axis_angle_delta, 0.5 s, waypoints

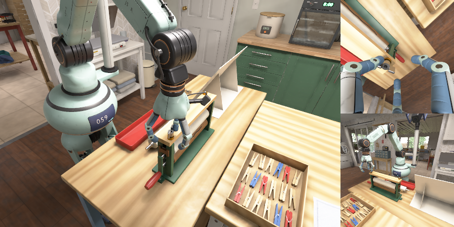R 530 -85 221, 0 0 -100, 25 -97 0, 70, tips 0 -41 146, 37 22 146, -38 22 146. Base. Camera 754 -429 598, -45 68 -58, 83 56 2

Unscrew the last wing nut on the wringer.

position: -2.7 -0.7 0.0; rotation: -0.13 -0.33 0.93 0.4; gripper: 7.0; thumb: 0.0 -0.5 0.1; index: -0.2 -0.1 -0.3; middle: 0.3 -0.2 -0.3
base: 0.0 0.0 0.0
